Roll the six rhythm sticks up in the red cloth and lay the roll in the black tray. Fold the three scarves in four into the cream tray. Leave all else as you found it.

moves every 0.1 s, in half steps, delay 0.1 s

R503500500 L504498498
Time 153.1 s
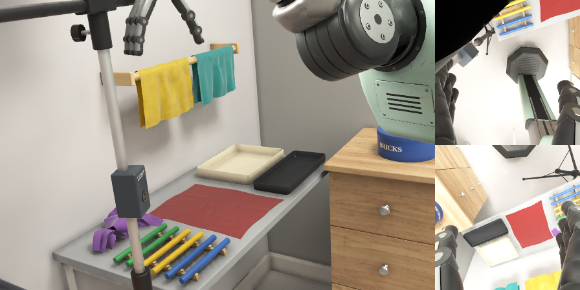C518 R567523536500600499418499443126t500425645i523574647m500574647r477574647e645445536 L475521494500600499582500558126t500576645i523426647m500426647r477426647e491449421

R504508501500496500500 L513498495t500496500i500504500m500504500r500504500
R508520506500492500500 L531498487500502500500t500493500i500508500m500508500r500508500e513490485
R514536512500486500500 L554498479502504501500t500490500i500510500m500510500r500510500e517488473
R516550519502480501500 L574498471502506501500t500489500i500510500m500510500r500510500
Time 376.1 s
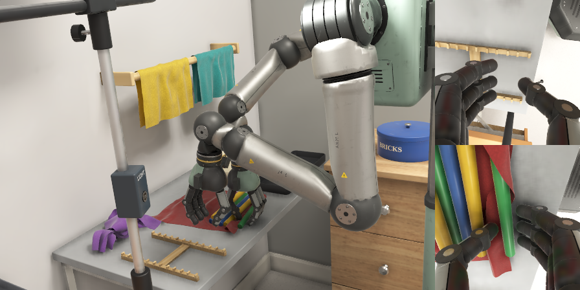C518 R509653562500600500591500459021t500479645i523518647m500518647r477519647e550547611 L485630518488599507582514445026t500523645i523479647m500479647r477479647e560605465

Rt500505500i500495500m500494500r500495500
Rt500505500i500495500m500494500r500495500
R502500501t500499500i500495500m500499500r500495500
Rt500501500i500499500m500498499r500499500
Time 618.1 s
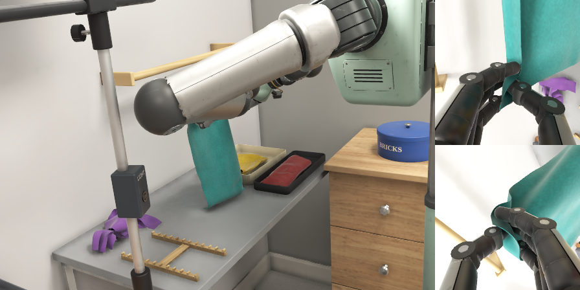C518 R507581611420544542508576436000t500496644i523494643m500509650r477500645e591517653 L478580574438544565530590468000t500505644i523506644m500491650r477504644e474545457

hold
hold
hold
hold
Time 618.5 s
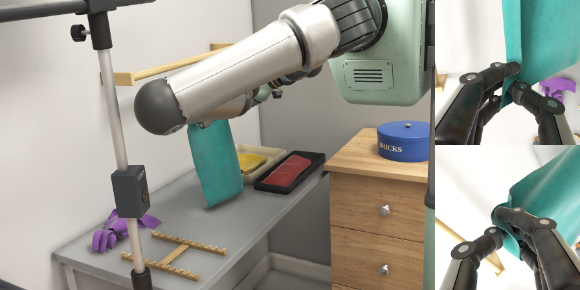C518 R507581611420544542508576436000t500496644i523494643m500509650r477500645e592517653 L478580574438544565530590468000t500505644i523506644m500491650r477504644e474545457

hold
hold
hold
hold
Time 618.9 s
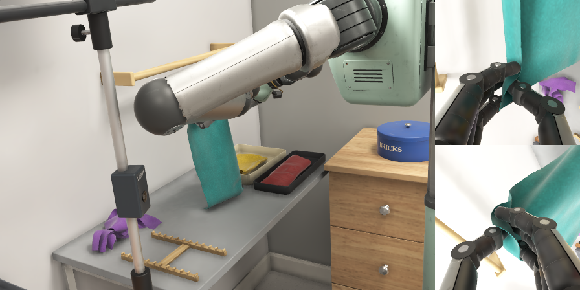C518 R507581611420544542508576436000t500496644i523494643m500509650r477500645e592517653 L478580574438544565530590468000t500505644i523506644m500491650r477504644e474545457

hold
hold
hold
hold
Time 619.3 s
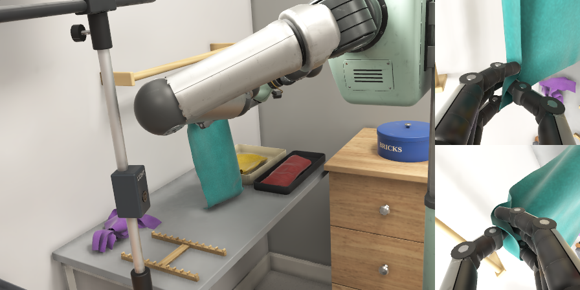C518 R507581611420544542508576436000t500496644i523494643m500509650r477500645e592517653 L478580574438544565530590468000t500505644i523506644m500491650r477504644e474545457

hold
hold
hold
hold
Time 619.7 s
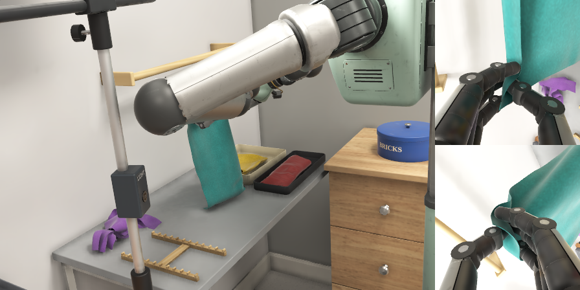C518 R507581611420544542508576436000t500496644i523494643m500509650r477500645e592517653 L478580574438544565530590468000t500505644i523506644m500491650r477504644e474545457

hold
Le511524495
Le519544494
Le525556496
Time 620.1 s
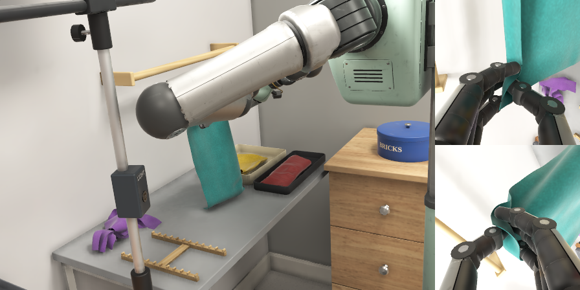C518 R507581611420544542508576436000t500496644i523494643m500509650r477500645e592517653 L478581574438544565530590468000t500505644i523506644m500491650r477504644e475547456

Le526554498
Le527552497
Le530554499
L501498498e544574499
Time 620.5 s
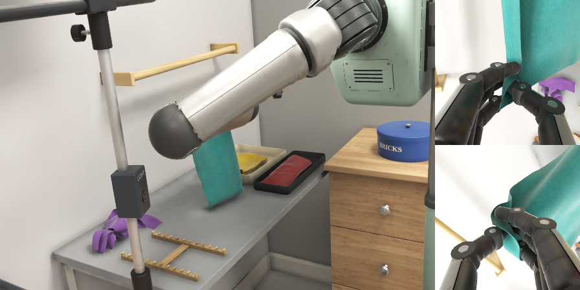C518 R507581611420544542508576436000t500496644i523494643m500509650r477500645e592518653 L478581574438544565530590468000t500505644i523506644m500491650r477504644e479556456

Le562602499
Le556580500
L501496498500500503500e548562505
Le554562506
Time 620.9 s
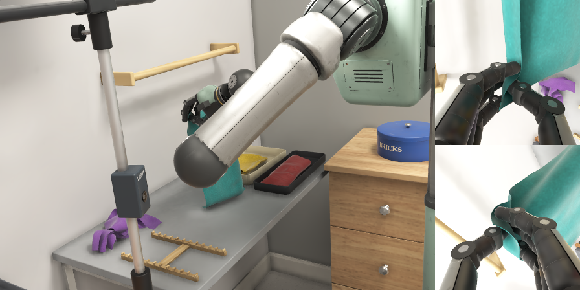C518 R507581611420544542508576436000t500496644i523494643m500509650r477500645e592518653 L478580574439544566530590468000t500505644i523506644m500491650r477504644e491574456

L501502498e562564509
Le565560512
Le564554513
hold
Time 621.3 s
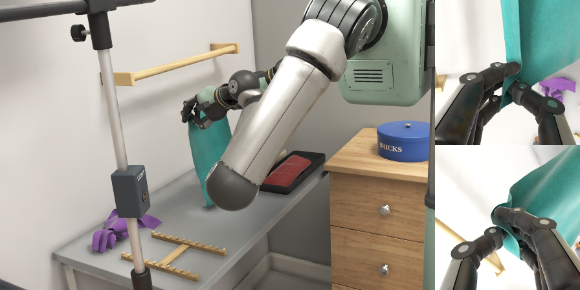C518 R507581611420544542508576436000t500496644i523494643m500509650r477500645e592518653 L478581574439544566530590468000t500505644i523506644m500491650r477504644e501584457

hold
hold
hold
R504496498 L502496497
